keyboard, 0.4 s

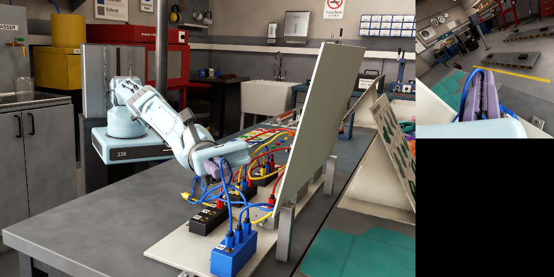R 28 206 599, 24 -6 -97, -94 23 -25, 4. Camera 393, 1 24 97, 100 -4 0

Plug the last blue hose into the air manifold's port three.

> d5 r1 w6 k3 j2 x3
